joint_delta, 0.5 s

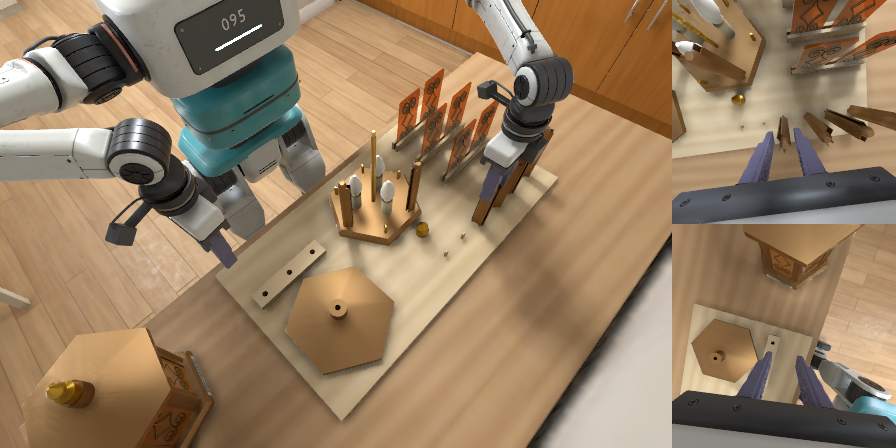R joints 132 58 -127 122 -72 79 136, 372 -260 213, 0 0 -100, -98 -18 0, 44. L joints 97 27 -108 59 103 -81 32, 601 239 141, 0 0 -100, -5 100 0, 36. Torso joints 367. Base. Camera 763 -265 781, -43 29 -85, 66 75 -8

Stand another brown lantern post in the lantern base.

R500501500501500500500500 L512501506502502485501473 B500500500
